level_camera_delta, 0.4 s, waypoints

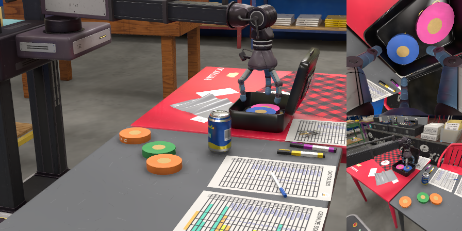R 267 524 1743, 2 100 -3, 99 -2 11, 106, tips 0 -61 146, 53 30 147, -52 30 146. Camera 1354, -1 32 95, 100 3 0

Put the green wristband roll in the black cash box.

R351485454473488475509t500496500i504502500m496503500
